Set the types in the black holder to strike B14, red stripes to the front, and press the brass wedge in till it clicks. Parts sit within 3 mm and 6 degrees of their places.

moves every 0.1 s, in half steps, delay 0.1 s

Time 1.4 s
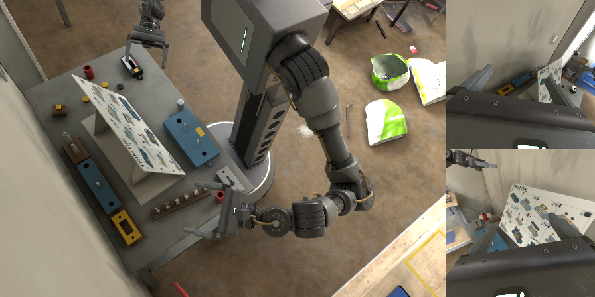C563 R458740448497516401402479500110e489745569 L499717318404518520519495598110e615730334

hold
B495500500
B484500500
B468500500
B455500500
B446500500
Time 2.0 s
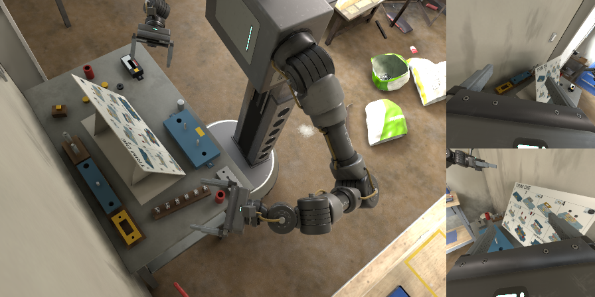C563 R464740451497516401402480500110e494745572 L506717322404519520519495598110e620730337

B444500500
B447500500
B455500500
B469500500
B485500500
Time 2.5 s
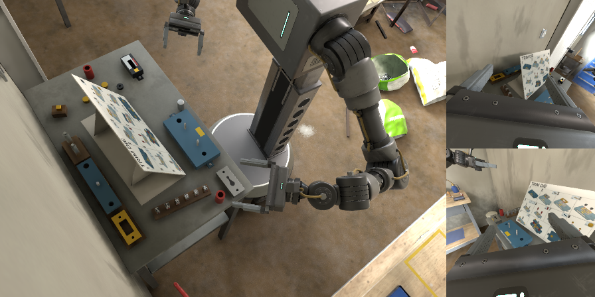C563 R490739465496516401402479500110e519745585 L531716336404518519519495598110e644730351

B497500505
B501500516
B501500530
L504500500 B500500543
R508496501 B500500555
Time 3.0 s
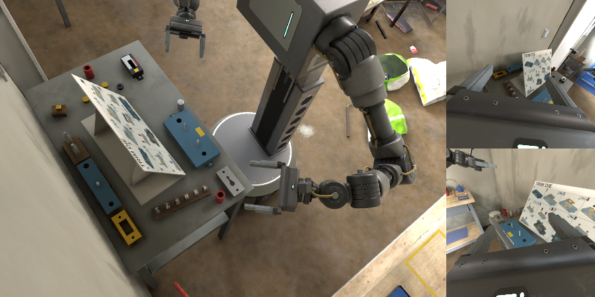C563 R491740460502516401402480494110e517746584 L539717334403519514513495599110e653730355

R506498499 L508498501 B500500564
L502500498 B500500570
B500500575
L500500500 B500500577
B500500578
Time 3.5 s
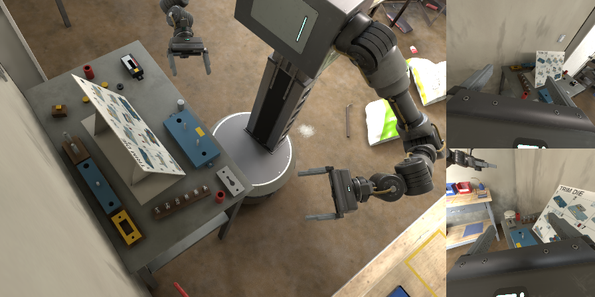C563 R499740438527516405407479471110e495746565 L578717327402519490488495599110e680730375

B500500574
B500500567
B500500559
B500500549
L496500500 B500500537
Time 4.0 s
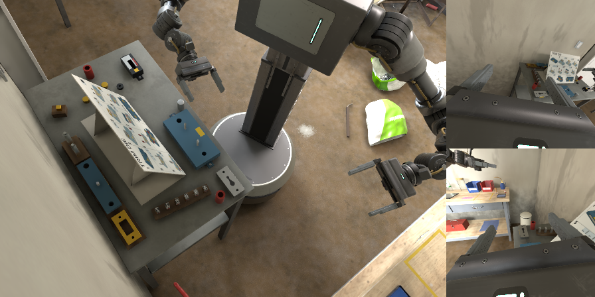C563 R512740417549516414417479448110e475746539 L616717330408518466464495593110e704730403

B500500524
R498500502 B500500511
L496498498
hold
hold
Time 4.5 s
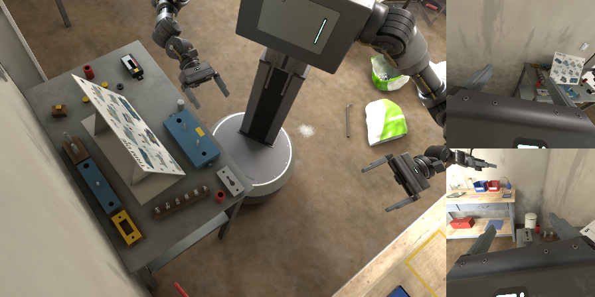C563 R516740413554516418420479443110e471746530 L625717332410518460459495591110e710730412

hold
hold
R490514485504500502486
R476528466508502503473
R462542440519508506500
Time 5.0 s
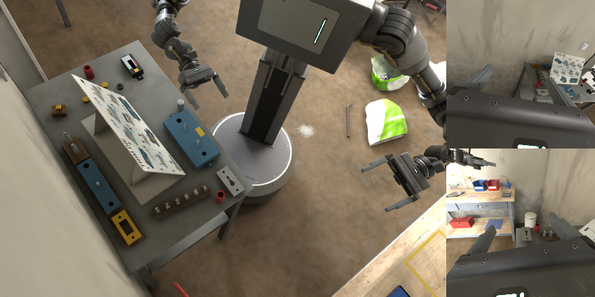C563 R515741412554517418420480443107e470746529 L625717332410518460459495591110e709730412

R454546422529512509469
R453538414533518511500
R457526412533524511484
R463514413531528507500
R469502415527530505485
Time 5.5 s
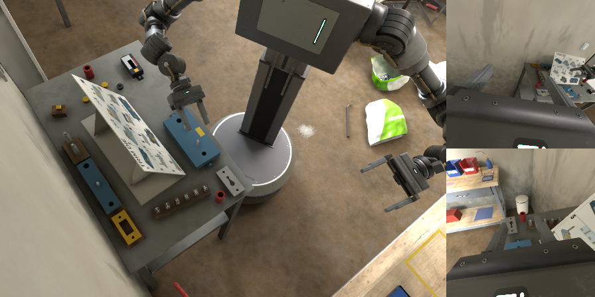C563 R504750392540541418414487451055e461747507 L624717332410518460459495591110e709730412

R473494418525532505500
R478490422524534503486
R480490426522536502500
R485492429520538500500
R487496433518538500500e489442374
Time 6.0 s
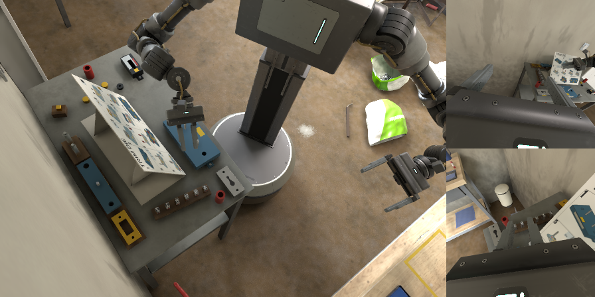C563 R498749372516558420403493476028e455742474 L624717332410518460459495591110e709730412

R487500437516538498500e486426383
R488510441514538499500e491424394
R490520447514540497500e506432401
R493528452512540497500e517440410
R494534460512540495500e526448417
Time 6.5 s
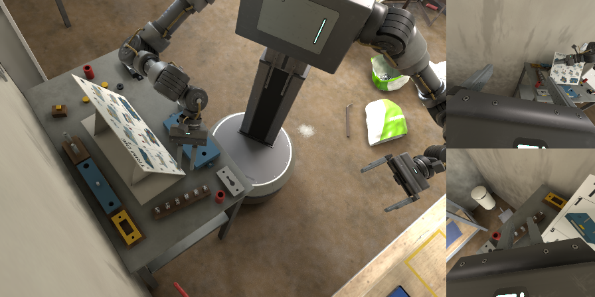C563 R495751357491568427400496508028e454726446 L624717332410518460459495591110e709730412

R497540468510540495500e532456424
R497544474510540495500e537456428
R498546480510540495500e537442426
R496546484510540495500e540434425
R495546488507540493500e543436433
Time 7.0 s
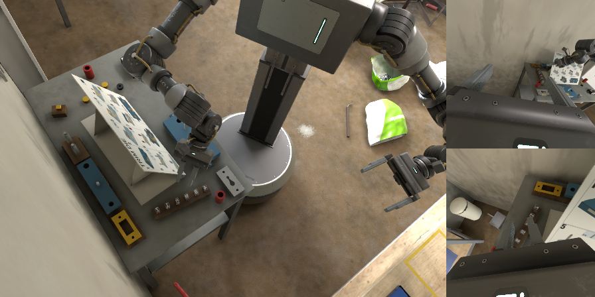C563 R494762350471574440409498541028e462714427 L624717332410518460459495591110e709730412

R497546492505540493500e550448440
R495544494505542493500e557462448
R498542496505542493500e563474453
R498540498505540493500e560484462
R500542500503540494500e561494468
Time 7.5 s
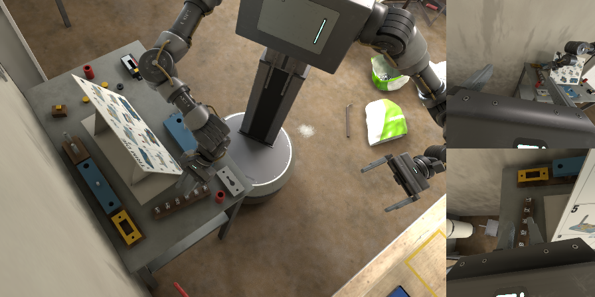C563 R493773348456579456429499570028e474702412 L624717332410518460459495591110e709730412

R498542500503540494500e559498472
R498544500503536494500e560502476
R498544500502528496500e550506483
R500540502502518498500
R500526502
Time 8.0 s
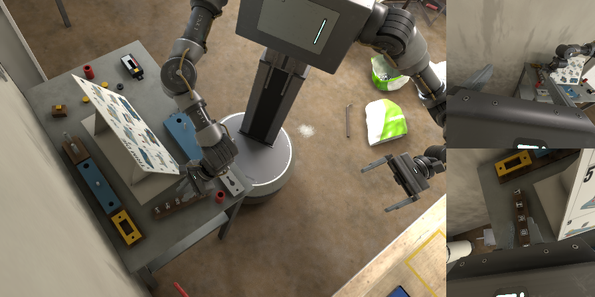C563 R492784347449582473453500588028e488701406 L624717332410518460459495591110e710730412

R500510502
hold
hold
R500500500
R502506500
R504516502
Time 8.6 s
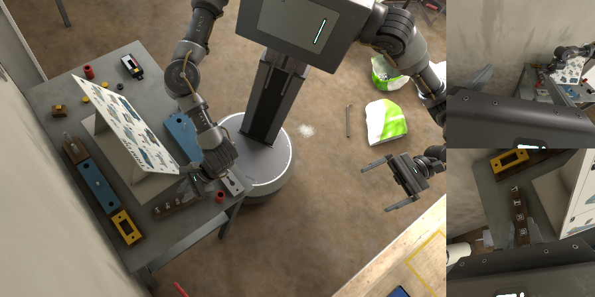C563 R492787348449582474454500589028e491703405 L624717332410518460459495591110e709730412

R504526504
R502534502498498500500
R502534500
R500528500
R500516500
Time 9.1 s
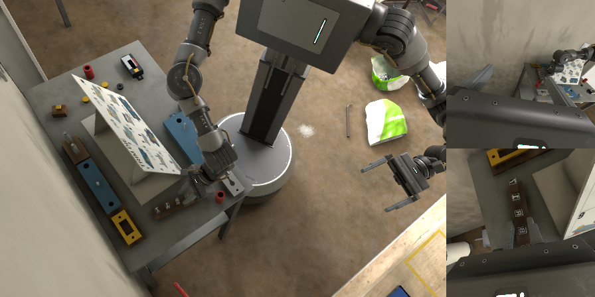C563 R493793348449582473454500589028e492707406 L624717332410518460459495591110e709730412

hold
hold
R498500500500500500472
R498500500
hold
hold
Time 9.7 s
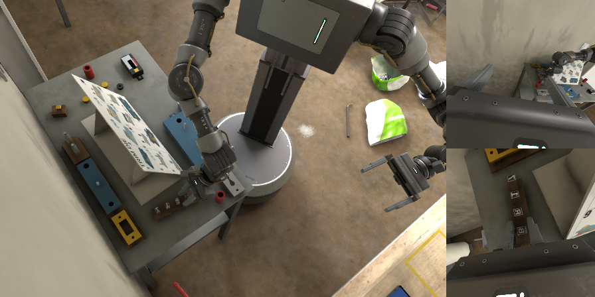C563 R493795348449582473454500589025e493708407 L624717332410518460459495591110e709730412

hold
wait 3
R500488502
R500476502
R500464500
R500458500
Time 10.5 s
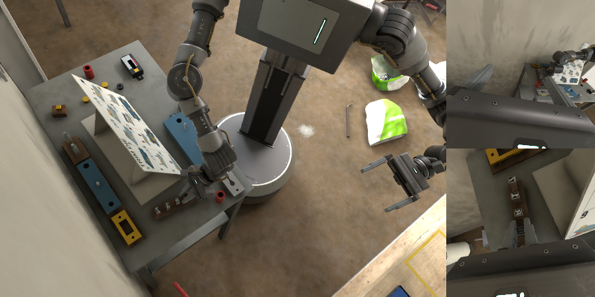C563 R493793348449582473453500588015e492707406 L624717332410518460459495591110e709730412

R500436500500494500500e479444488
R498418500500484500500e466412485
R493410507502474500500e451400493
R489414513502466500500e435410509
R486418518502460500500e420426524
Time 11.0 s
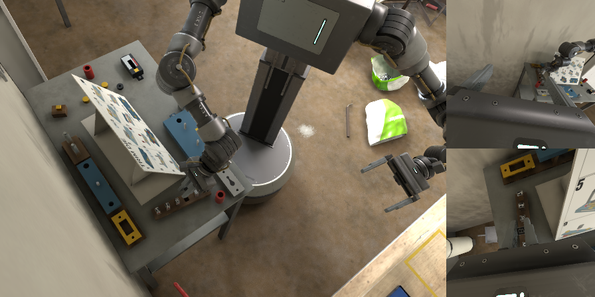C563 R493777348452581468445501583015e485692404 L625717332410518460459495591110e710730412

R480420522502458500500
R473426531500460500500
R470430541500460500500
R465438550500460498500
R460444558502458498500
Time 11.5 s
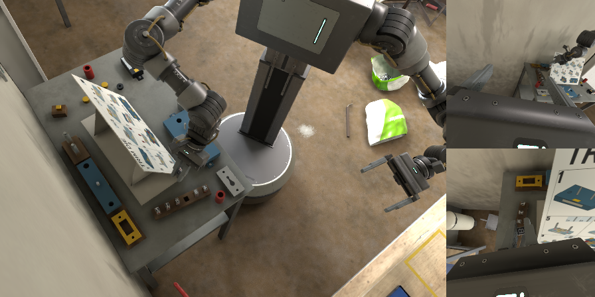C563 R487757355466582454420500560015e463675414 L624717332410518460459495591110e709730412

R455454569502458500500
R452462577500458500500
R448472584500460500500
R447480590500460500500
R448488596500460500500e421512665
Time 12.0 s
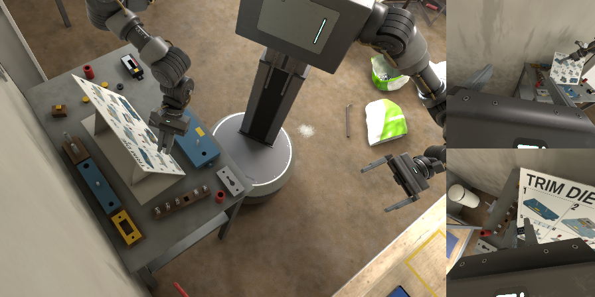C563 R476746372484582445404500528015e438670441 L624717332410518460459495591110e709730412

R448494600500460498500e436512678
R448502604502460498500
R450506604500462500500
R453512605500466500500
R455514605500468500500
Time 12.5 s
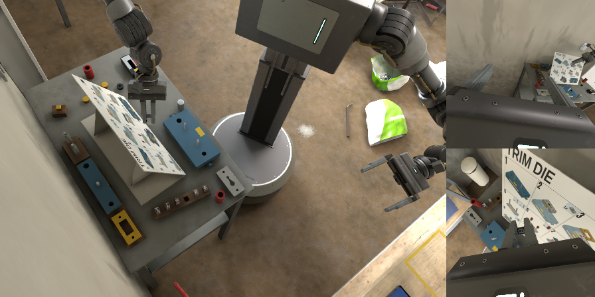C563 R464745397503582443400500494015e424673484 L624717332410518460459495591110e709730412

R457518605500468500500
R459522605500470500500
R459526607500472500500
R461528607500476500500
R463530608500478500500
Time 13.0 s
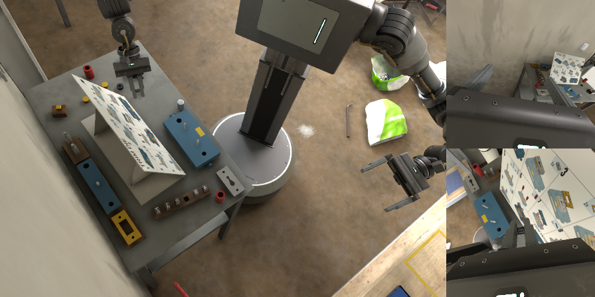C563 R453750424518582446405500469015e429676520 L624717332410518460459495591110e709730412

R465532608500478502500
R467534606500480502500
R469536606502482500500e535498565
R469540608502484500500e538500556
R471542606500486500500
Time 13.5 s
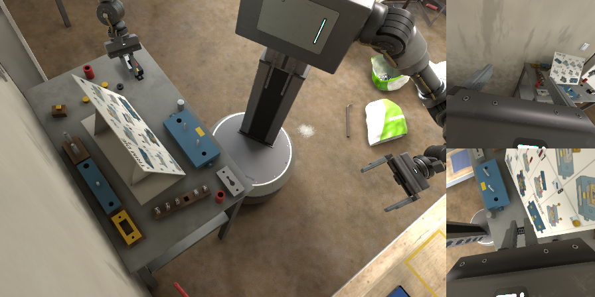C563 R445758451527582450412500452015e438675541 L624717332410518460459495591110e710730412

R475544605500488500500
R479548605500490500500
R481554603500492500500
R482560598500494500500e512500517
R485566586
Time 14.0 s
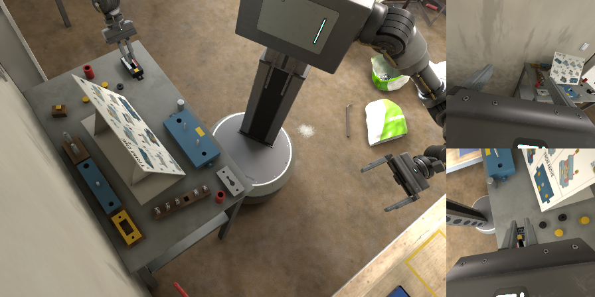C563 R439770477533582452417500444015e445673551 L624717332410518460459495591110e709730412

R487572572502498502500e486500481
R493566545e472498467
R498552520e474504464
R500530502500500500500e481506476
hold
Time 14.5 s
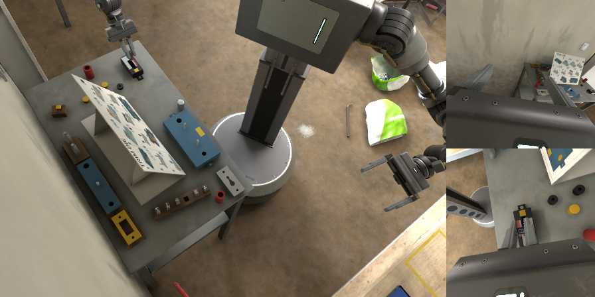C563 R436786492534582454419500442015e442674547 L624717332410518460459495591110e709730412

hold
hold
hold
R494500501
R490502501
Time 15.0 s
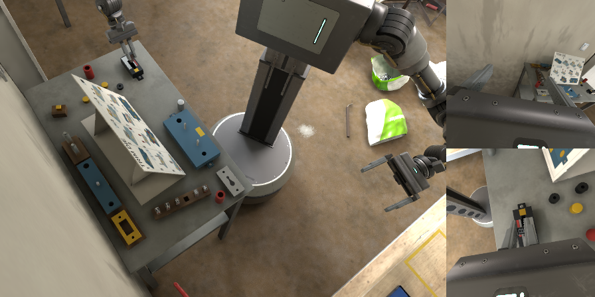C563 R436787492533582453419500442015e441674545 L624717332410518460459495591110e710730412

R490504501500498500500e491498487
R494506501e490498485
R498508502e491498487
R498506500e493500491 L500500500
R498504500e495498490
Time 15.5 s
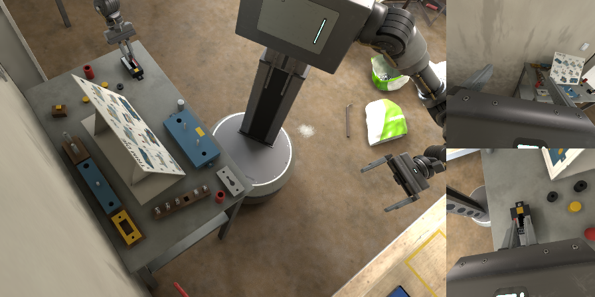C563 R435789493534582454419500441015e439674542 L624717332410518460459495591110e709730412

R498504500e497500492
R500508500e493500491
R500514502e493504487
R500518502e490506483
R500518500e490508483
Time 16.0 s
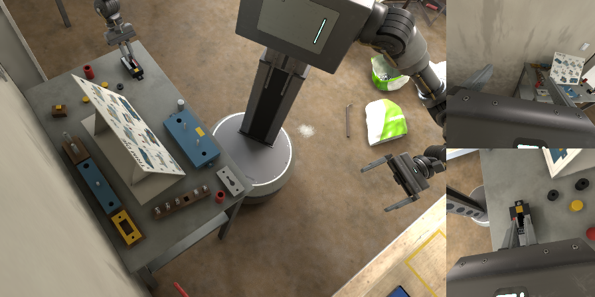C563 R434791493534582454419500441015e437674540 L624717332410518460459495591110e709730412

R500516500e490508483
R500514502
R500508502
hold
hold
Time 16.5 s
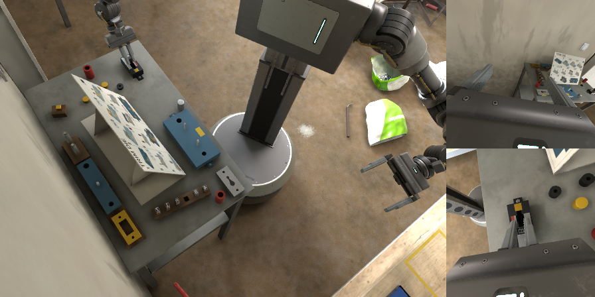C563 R434794493534582453419500441015e435676536 L624717332410518460459495591110e709730412

R500502500500500500512
hold
hold
hold
R502492500
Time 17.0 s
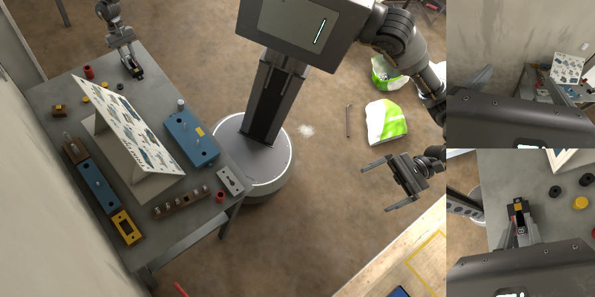C563 R434795493534582453419500441027e435676536 L624717332410518460459495591110e709730412

R502480500
R502462500e512472521 Le500500500
R504446496
R520438482
R542438459500502500500
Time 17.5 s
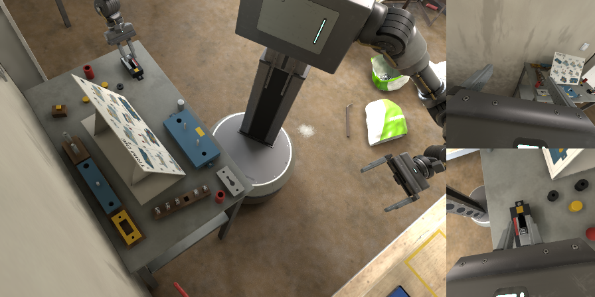C563 R435788493534582453419500441027e438672540 L624717332410518460459495591110e709730412

R562450439500504502500
R573464426502504502500
R578478419504506502500
R578486415506508501500
R576490416506510503500
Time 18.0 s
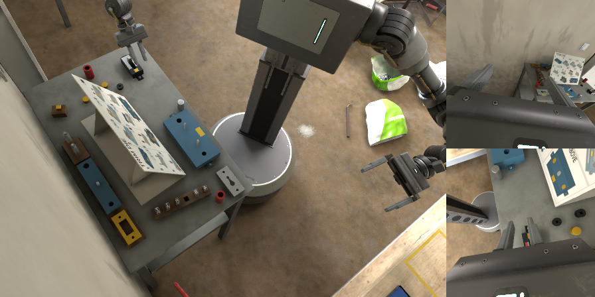C563 R449777478531583454417500444027e441666544 L624717332410518460459495591110e709730412

R573492414507512505500
R573494412509512505500
R571494410509514505500
R567496409509516505500
R563496407509518505500
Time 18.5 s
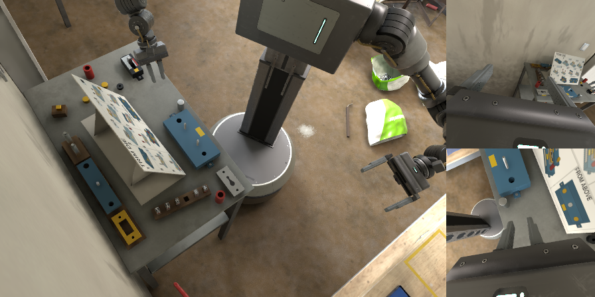C563 R468775456523587457412500453027e433676532 L624716332410518460459495591110e710730412

R560496405508520503500e468566363
R560496403508522503500e471558338
R556494402506524501500e487546320
R556492398506526501500e502534305
R552492396504528502500e519516299
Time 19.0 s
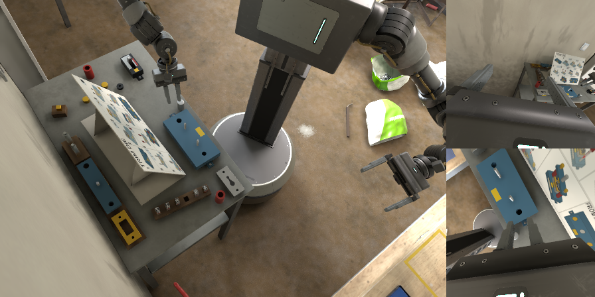C563 R483774432513591460405500469027e426691497 L624716332410518460459495591110e710730412

R547488395500530500500
R543488395498532500500
R539486393498534500500
R535484390496536500500e570466346
R527484391492538499500e571460374
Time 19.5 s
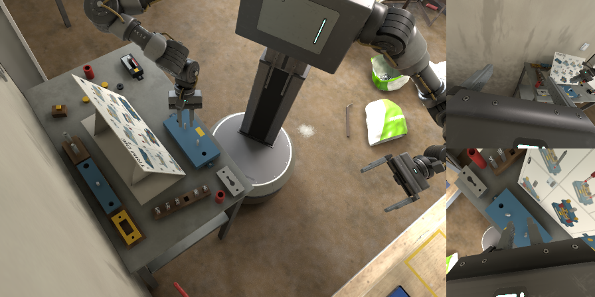C563 R494771405502591458400500494027e435691451 L624717332410518460459495591110e709730412

R519480389490540501500e571464390
R511480392490540501500e569470408
R501480397490540503500e568472421
R492480400488538503500e565456431
R484480405488538503500e564456441
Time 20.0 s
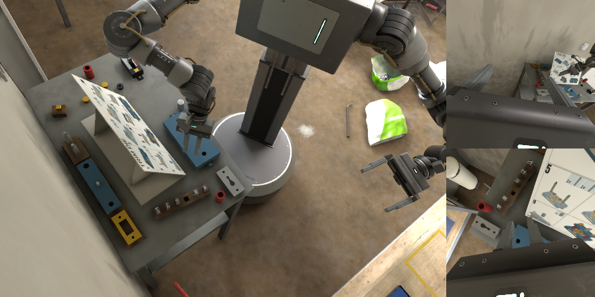C563 R498767378487587453404500527027e452683424 L624717332410518460459495591110e709730412

R477482410490538505500e559470450
R471488415492540505500e554490456
R461494418492540505500e555498464
R454506426492540505500e552494462
R449514433494540505500e555500466
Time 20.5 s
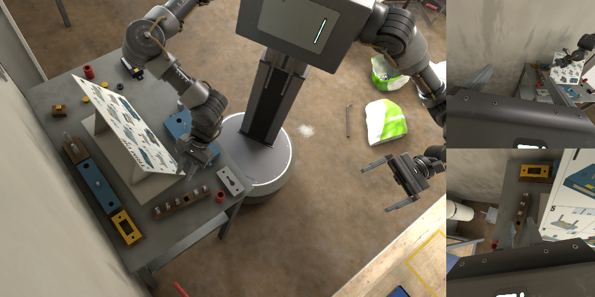C563 R492763355468583455419500558027e467677412 L624717332410518460459495591110e709730412

R450528443496540504500
R451546455496540504500
R458566468498538502500
R468582479498534502500
R479584490498524500500
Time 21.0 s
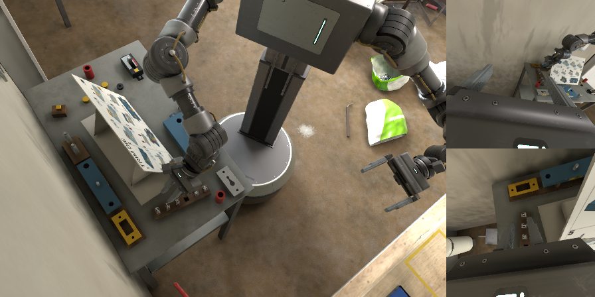C563 R480772341451580466443500582027e481684404 L624717332410518460459495591110e710730412

R488572499500514500500
R494548503
R498524502
hold
hold
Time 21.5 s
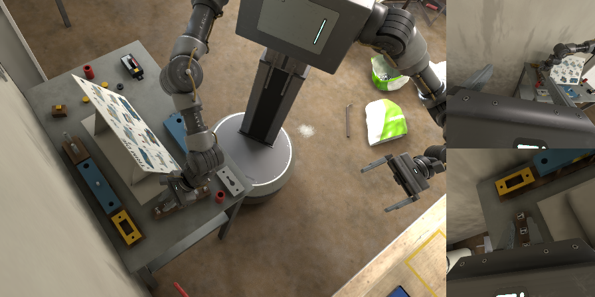C563 R477786340447580472454500589027e490696403 L624717332410518460459495591110e710730412

R500500502
hold
R500502500
R500512500498500502500
R500524500
R500532500
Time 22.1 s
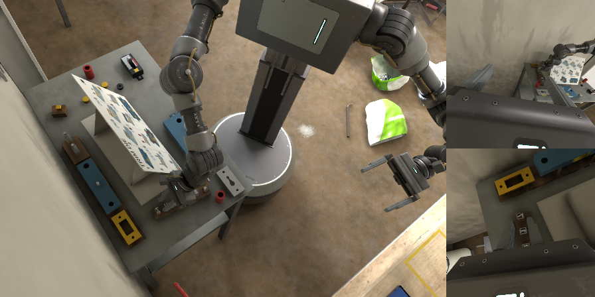C563 R477787340447580472454500589027e490697404 L624717332410518460459495591110e710730412

R500536500
R500530500
R500522500
R500510500
hold
